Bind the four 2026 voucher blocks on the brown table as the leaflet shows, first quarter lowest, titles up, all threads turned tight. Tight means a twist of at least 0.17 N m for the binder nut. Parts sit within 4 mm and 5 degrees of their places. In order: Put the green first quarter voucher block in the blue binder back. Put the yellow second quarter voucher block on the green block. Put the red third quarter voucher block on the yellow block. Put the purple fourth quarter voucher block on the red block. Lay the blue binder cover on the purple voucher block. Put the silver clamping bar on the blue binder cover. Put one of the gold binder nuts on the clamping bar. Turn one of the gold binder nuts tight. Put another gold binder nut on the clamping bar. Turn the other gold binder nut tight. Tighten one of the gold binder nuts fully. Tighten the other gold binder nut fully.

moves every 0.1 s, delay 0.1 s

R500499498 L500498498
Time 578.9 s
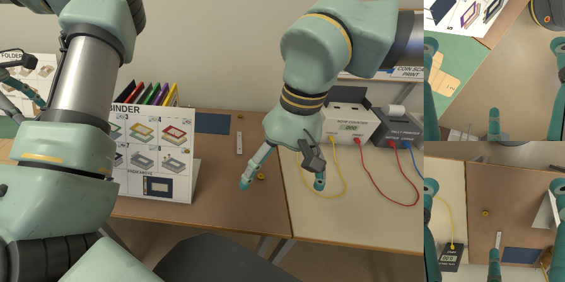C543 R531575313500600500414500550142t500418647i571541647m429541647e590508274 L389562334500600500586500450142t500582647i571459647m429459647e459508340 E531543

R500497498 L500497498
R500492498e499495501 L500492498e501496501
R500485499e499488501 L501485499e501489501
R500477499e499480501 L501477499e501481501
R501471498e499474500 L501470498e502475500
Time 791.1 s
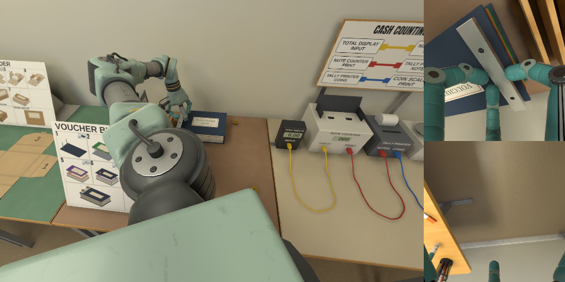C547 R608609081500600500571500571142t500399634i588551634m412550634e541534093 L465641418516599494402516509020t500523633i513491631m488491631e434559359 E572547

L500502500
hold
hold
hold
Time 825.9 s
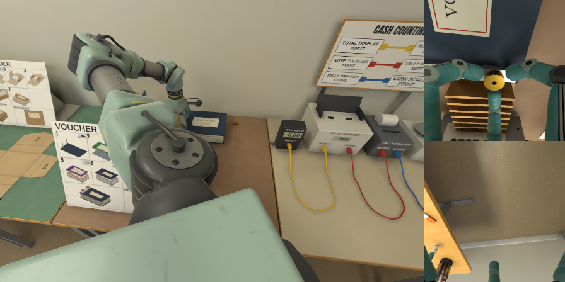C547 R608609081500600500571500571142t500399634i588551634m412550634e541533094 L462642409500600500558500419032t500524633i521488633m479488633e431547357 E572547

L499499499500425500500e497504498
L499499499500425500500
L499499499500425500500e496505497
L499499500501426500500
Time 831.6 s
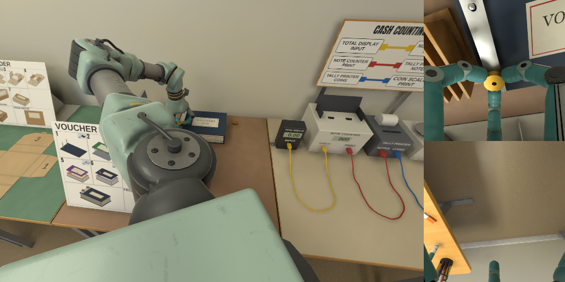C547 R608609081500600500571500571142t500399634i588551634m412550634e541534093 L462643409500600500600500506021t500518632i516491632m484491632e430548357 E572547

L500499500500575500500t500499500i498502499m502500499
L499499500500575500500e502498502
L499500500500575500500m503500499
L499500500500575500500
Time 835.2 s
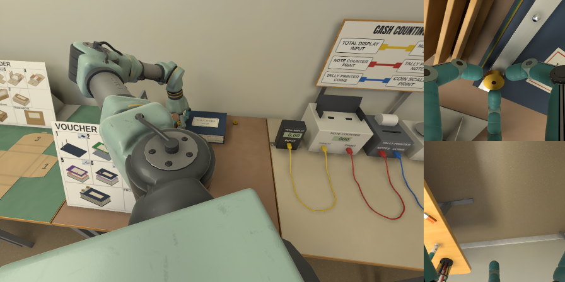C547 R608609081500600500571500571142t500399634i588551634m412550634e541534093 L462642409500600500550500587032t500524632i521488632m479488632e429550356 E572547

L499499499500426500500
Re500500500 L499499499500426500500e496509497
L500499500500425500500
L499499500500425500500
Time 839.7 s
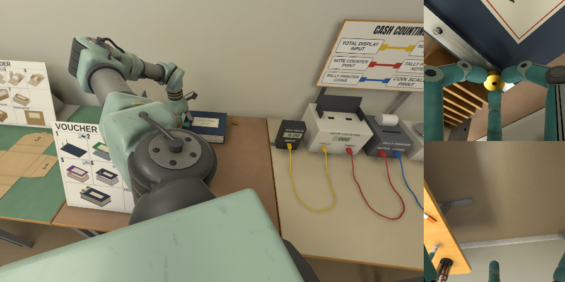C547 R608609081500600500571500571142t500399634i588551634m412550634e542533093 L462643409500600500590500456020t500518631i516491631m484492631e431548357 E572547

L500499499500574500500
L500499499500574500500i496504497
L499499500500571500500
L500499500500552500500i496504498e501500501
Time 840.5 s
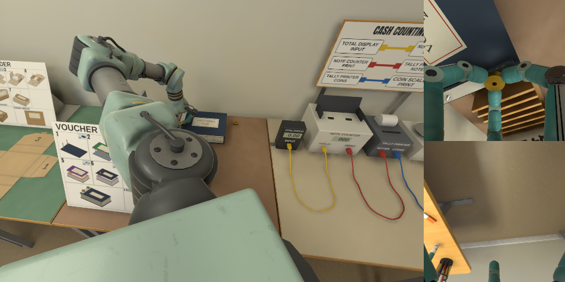C547 R608610081500600500571500571142t500399634i588551634m412550634e542534093 L462643409500600500493500400020t500518631i516491631m484491631e432547357 E572547

hold
Lt500499499i498502499m503501499
Lt500501500i499500500m501500500
Lt500502500i501499500m499499500
Lt500503500i503499500m498499500
Lt500503500i504499500m497498500
Li503499500
hold
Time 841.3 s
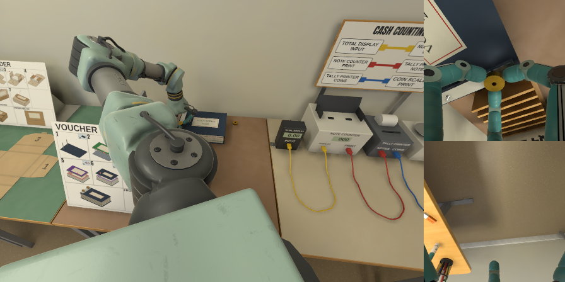C547 R608610081500600500571500571142t500399634i588551634m412550634e541534093 L462643408500600500493500400026t500521631i518490631m482490632e431547357 E572547

L499498500t500502500i501499500m499499500
L499498500500488500500t500502501i501499501m499499501
L499497500500466500500i501499501
L499497500500444500500i501499501
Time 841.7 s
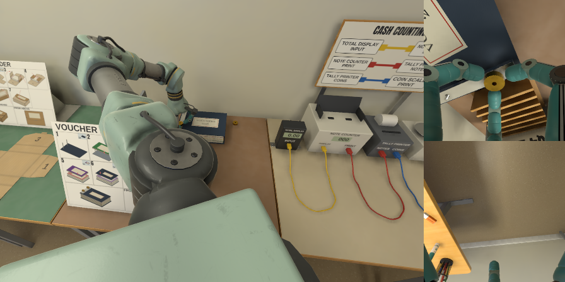C547 R608610081500600500571500571142t500399634i588551634m412550634e541534093 L462643409500600500499500400030t500524632i520489632m480489632e431547357 E572547

L499498500500431500500m499499500e498501498
L499499500500427500500
L499499499500426500500e497504498
L500499500500426500500
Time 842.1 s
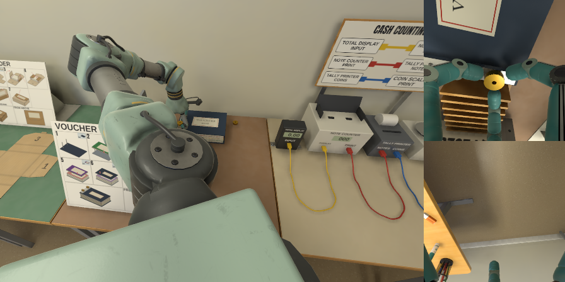C547 R608609081500600500571500571142t500399634i588551634m412550634e541533093 L462642409500600500567500426032t500524632i521488633m479488633e431547357 E572547

L499499500500426499500e496506498
L499499500500425499500
L499499499500425500500
L499499499500425500500e497504498
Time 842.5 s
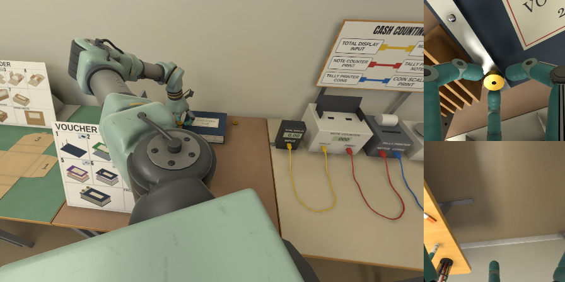C547 R608610081500600500571500571142t500399634i588551634m412550634e541534093 L462643409501600500600499500032t500524632i521488633m479488633e430549357 E572547

L499499499500426500500
L499499500500426500500e495507497
L499499500500426500500
L499499500500425500500
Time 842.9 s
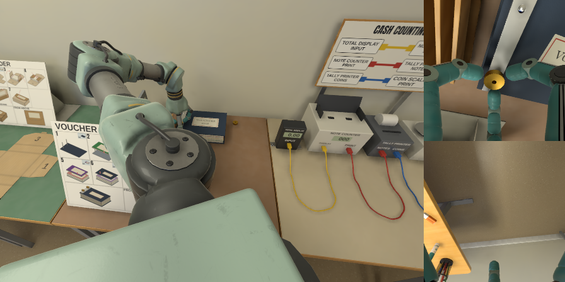C547 R608609081500600500571500571142t500399634i588551634m412550634e541534093 L462642409500600500567500574032t500524632i521488633m479488633e429550356 E572547

L499499500500425499500e499506498
L499499499500425499500
L500499499500426499500e497510498
L500499499499426500500
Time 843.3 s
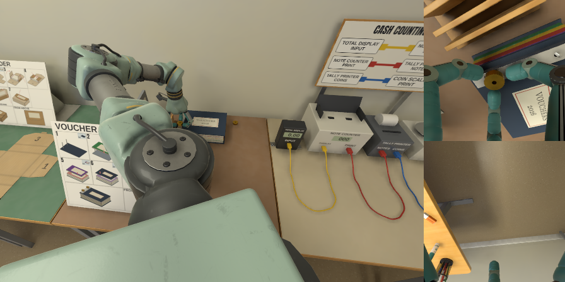C547 R608609081500600500571500571142t500399634i588551634m412550634e541534093 L462642409501600501489499599032t500524632i521488633m479488633e429551355 E572547

L500499500499426500500
L499499500499425500500e499508499
L499499500500425500500
L499499500500425500500e497511497
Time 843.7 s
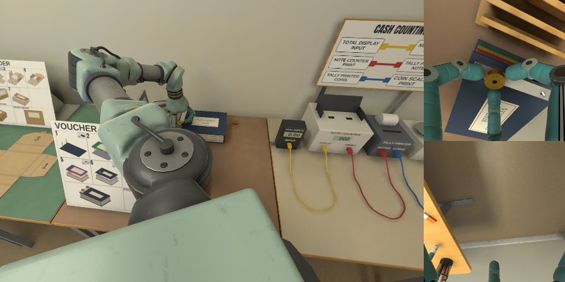C547 R608609081500600500571500571142t500399634i588551634m412550634e541533093 L462642409500600500419500558032t500524632i521488633m479488633e428553355 E572547

L499499500500426500500
L499499499500426499500
L499500499500426499500e497511497
L499500499500425499500
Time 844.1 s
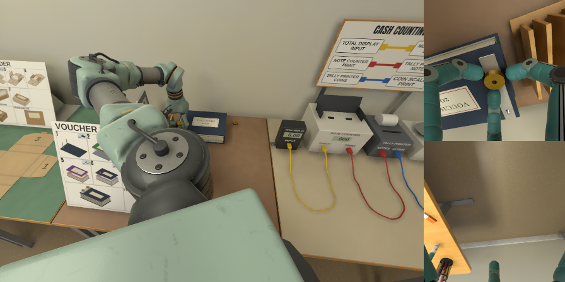C547 R608609081500600500571500571142t500399634i588551634m412550634e541534093 L462642409500600500402500478032t500524632i521488633m479488633e427557354 E572547

L500501500500425500500e497515495
L499501500500438500500
L499500500500460500500
hold
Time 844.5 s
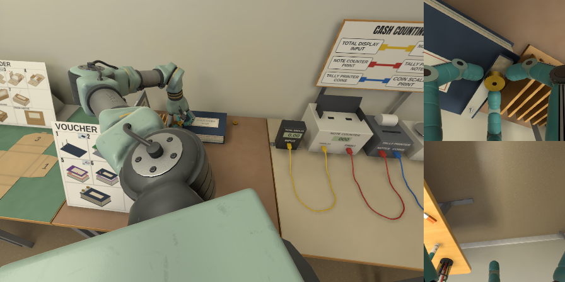C547 R608610081500600500571500571142t500399634i588551634m412550634e541534093 L462643409500600501446501416032t500524632i521488633m479488633e426561353 E572547

hold
hold
hold
L500500500t500496500i496502500m504502500
L500500500499504500500t500495500m504503500
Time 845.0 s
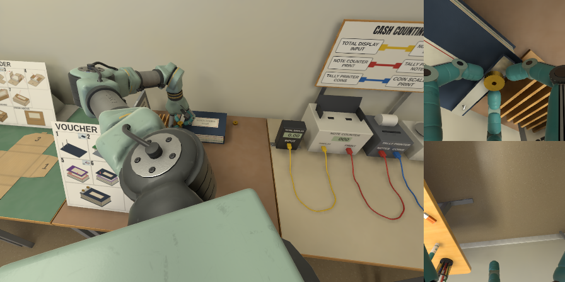C547 R608610081500600500571500571142t500399634i588551634m412550634e541534093 L462643409500600501454501411032t500524632i521488633m479488633e426562352 E572547

L500500500499523500500t500495500i496502500m504503500
L500499500499546500500t500499499i497502498m503502498
L499499500500564500500t500495496i491505494m509505494e502490503
L499499500500571500500t500490494i486508490m514508490
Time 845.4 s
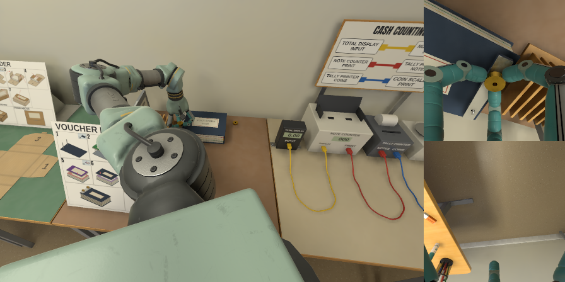C547 R608610081500600500571500571142t500399634i588551634m412550634e542534093 L462643409500600500430500428023t500520632i516491632m483491632e427560353 E572547

L499499500500573500500t500490494i486508490m514508490
L499498500500574500500t500491495i488507492m512506492e502491502
L499498500500574499500t500493497i490506494m510505494
L499498500500574499500t500494497i492505495m508504495
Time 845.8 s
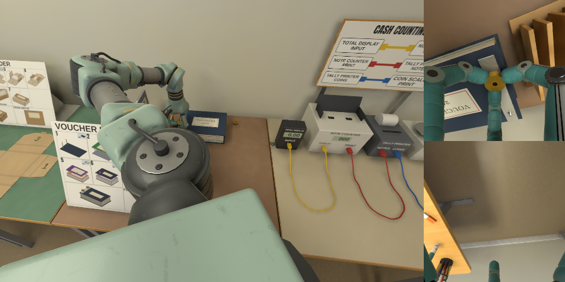C547 R608609081500600500571500571142t500399634i588551634m412550634e541534093 L462643409500600500400500502019t500518631i515492631m485492631e428556354 E572547

L499499500500574499500t500495497i493504495m507504496e503492503
L499499500501574500500t500497498i494504496m505503497
L500499500501574500500i495503497m504502498e502494502
L500499500500575500500t500498499i496503497m503502498
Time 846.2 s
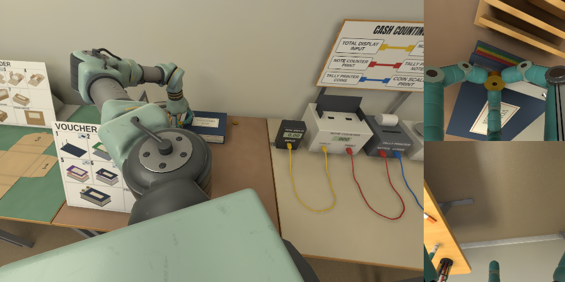C547 R608609081500600500571500571142t500399634i588551634m412550634e541534094 L462643409500600500434500575020t500518631i515491631m485491631e428554355 E572547

L500499500500575500500e503495503
L500499500500574500500
L500499500500574499500
L500499500500574499500e501496502
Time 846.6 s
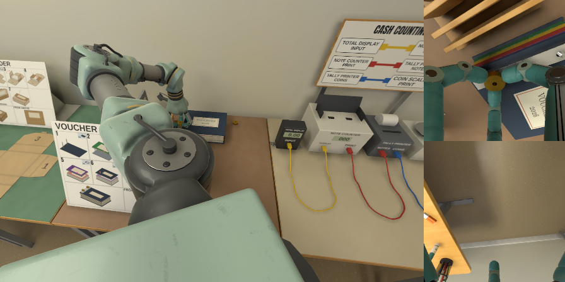C547 R608609081500600500571500571142t500399634i588551634m412550634e542533093 L462643409500600500512500599021t500519631i516491631m484491632e429551356 E572547

L500499500500574500500
L500499500500574500500i495504497m504502497
L500499500500574500500e502495501
L500499500500574500500
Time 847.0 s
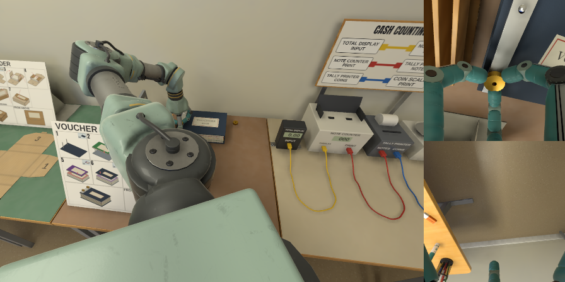C547 R608609081500600500571500571142t500399634i588551634m412550634e542534093 L462643409500600500582500558021t500519631i515491631m484491631e430550356 E572547

L500499499500574500500t500497498m505503497e500499500
L500499499500575500500i495505496
L500499499500575500500m506503497
L500499499500575499500e501498501
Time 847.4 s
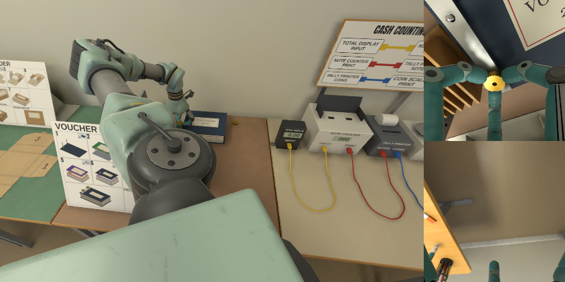C547 R608609081500600500571500571142t500399634i588551634m412550634e542534093 L462643409500600500598500478021t500519631i515491631m484492631e431549357 E572547

L500499499500574499500t500498499i497504498m504501498
L500499499500574499500
L499499500500574500500t500498499i496504497m506501497e502497501
L499499500500571500500t500497499i495505496m507501497
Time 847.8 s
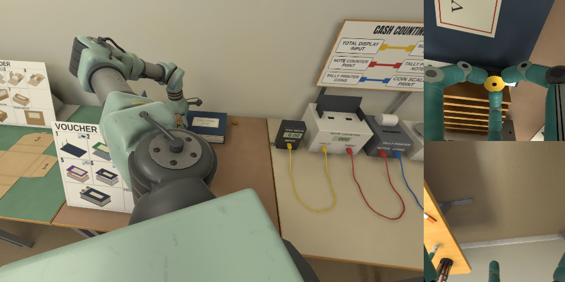C547 R608609081500600500571500571142t500399634i588551634m412550634e542534093 L462643409501600500549499413021t500518631i515491631m483492631e431548357 E572547

L499499499500551500500t500498499i497504497m505500498
L499499499500529500500
Li497505498
Lt500497499i496506497m507500497
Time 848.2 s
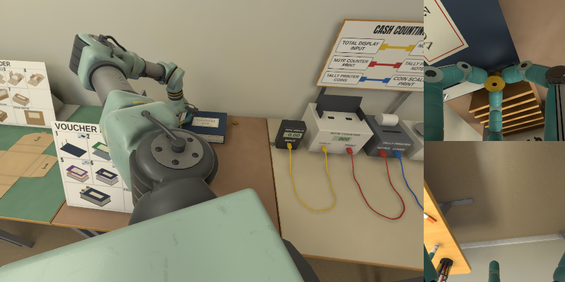C547 R608609081500600500571500571142t500399634i588551634m412550634e541534093 L462643409500600500497500400021t500519631i515490631m483492631e432547358 E572547

Lt500496498i494507496m508501496
hold
Lt500498499i496502498m504501498
L499498500t500501500i500499500m500501500
Lt500502500i501498500m499499500
Lt500503500i503498500m498498500
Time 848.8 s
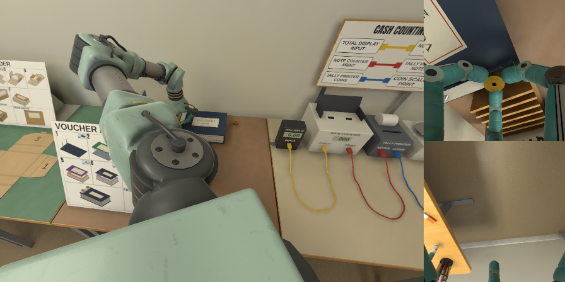C547 R608609081500600500571500571142t500399634i588551634m412550634e541534093 L462643409500600499496500400021t500518631i516492631m483492632e432547358 E572547

Lt500503500i503498500m498498500
Lt500503500
Lm498498500
Lt500502501i501499501
L499498500500487500500i501499501m499498501
